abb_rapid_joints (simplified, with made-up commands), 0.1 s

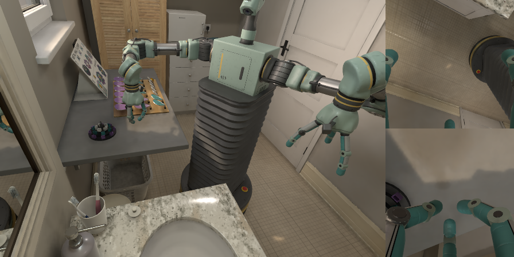R joints 87 45 -90 99 -126 107 110, 510 -245 92, 0 0 -100, 0 100 0, 24, tips 0 -20 147, 17 10 147, -17 10 147. L joints 115 79 -88 104 -140 150 -100, 373 477 275, 0 0 -100, 40 -91 0, 142, tips 0 82 147, 71 -41 147, -71 -41 147. Torso joints 348. Base. Camera 985 470 645, -65 -50 -58, -65 75 9
T_ROB_R: MoveAbsJ [87.3,45.0,-90.0,99.2,-126.4,107.1,110.1], v10, fine, tool0;
T_ROB_R: g_MoveTo 23.6;
T_ROB_R: Set_thumb [0.0,-20.0,146.8];
T_ROB_R: Set_index [17.4,10.0,146.7];
T_ROB_R: Set_middle [-16.8,9.6,147.0];
T_ROB_L: MoveAbsJ [114.8,78.6,-88.3,104.0,-140.5,150.4,-100.4], v10, fine, tool0;
T_ROB_L: g_MoveTo 142.1;
T_ROB_L: Set_thumb [0.0,82.0,146.6];
T_ROB_L: Set_index [71.1,-41.1,146.5];
T_ROB_L: Set_middle [-71.1,-41.0,146.5];
Set_torso [347.9];
Set_base [0.0,0.0,0.0];

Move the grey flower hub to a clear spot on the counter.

T_ROB_R: MoveAbsJ [92.0,45.0,-90.7,93.8,-124.2,110.1,103.1], v300, fine, tool0;
T_ROB_R: g_MoveTo 23.5;
T_ROB_R: Set_thumb [0.0,-20.1,146.8];
T_ROB_R: Set_index [17.1,9.5,147.1];
T_ROB_R: Set_middle [-16.9,9.8,147.0];
Set_base [0.1,-0.1,0.0];
